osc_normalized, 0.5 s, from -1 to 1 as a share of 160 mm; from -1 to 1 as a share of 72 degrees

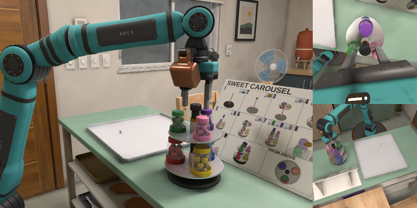R 689 -378 231, 0 0 -100, 61 -79 0, 56. Camera 328 -1010 400, 34 91 -23, 94 -35 0

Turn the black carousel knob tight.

[-0.113, 0.067, 0.386, 0.001, 0.001, 0.210, -0.02]
